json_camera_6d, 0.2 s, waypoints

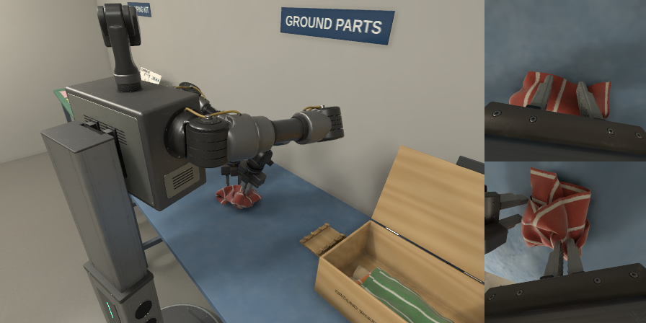R 13 118 1232, -25 72 65, 75 57 -34, 8. L -40 111 1372, 1 87 49, 99 -7 11, 41. Base. Camera 803, -1 -87 -49
{"right": {"position": [0.013, 0.118, 1.232], "rotation": [0.617, -0.399, 0.678, 0.746, 0.571, -0.343], "gripper": 0.008}, "left": {"position": [-0.040, 0.111, 1.372], "rotation": [-0.133, -0.486, 0.864, 0.991, -0.072, 0.112], "gripper": 0.041}, "base": [0.000, 0.000, 0.000]}

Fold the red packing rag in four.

{"right": {"position": [0.013, 0.117, 1.232], "rotation": [0.618, -0.403, 0.675, 0.748, 0.567, -0.346], "gripper": 0.006}, "left": {"position": [-0.037, 0.127, 1.376], "rotation": [-0.142, -0.486, 0.863, 0.990, -0.080, 0.118], "gripper": 0.041}, "base": [0.000, 0.000, 0.000]}
